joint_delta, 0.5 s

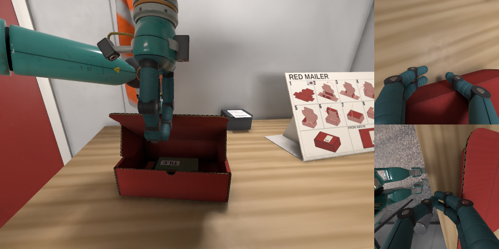R joints 101 19 -69 76 -81 97 -105, 413 84 198, -22 0 -98, 97 6 -22, 0, tips 0 -5 145, 12 3 146, -12 3 146. L joints 81 41 -72 65 -103 55 -59, 659 125 60, 34 -23 -91, -23 -96 15, 34, tips 0 26 145, 12 -25 147, -12 -25 147. Torso joints 464. Base. Camera 199 11 291, 93 11 -35, 12 -99 0

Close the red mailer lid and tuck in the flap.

R475502461542424441527500t500502499i500500500m500500500 L500500501497502500496501i500500500m500500501 B500500500
